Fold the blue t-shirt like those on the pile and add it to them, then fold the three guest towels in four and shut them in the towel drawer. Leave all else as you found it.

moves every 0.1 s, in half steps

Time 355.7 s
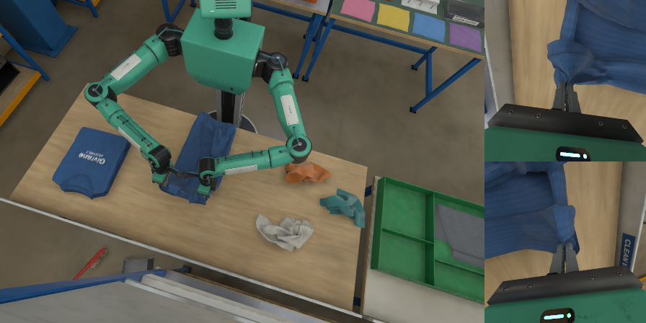C568 R431789330493596473476472407004e367729405 L481790319493596473524528593003e574722354

R512462545492500502500 L512462545492500502500
R510466544492500502500e483484514 L510468544492500502500
R510474537495500502500e488482509 L510476537493500501500
R506484526497500501500 L508484527496500500500
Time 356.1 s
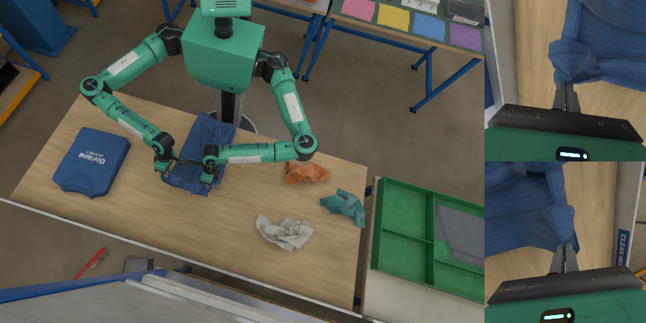C568 R433782338492594468476467409004e362725409 L483784327492594467523534591003e579718355

R503492515497500501500 L503492515
R502496505
hold
hold
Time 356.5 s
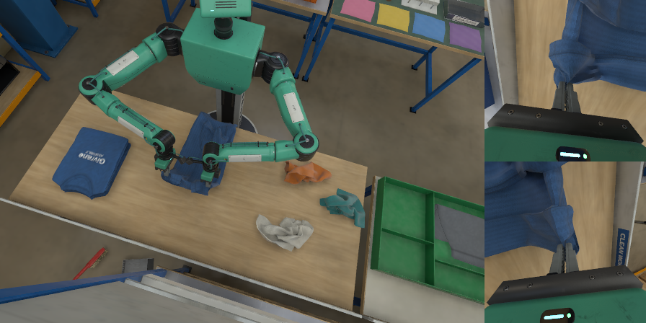C568 R433782339491594467476466409004e362725409 L483783328492594467523534591003e580718355

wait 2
B498500500
B491500500
B480500500
B469500500
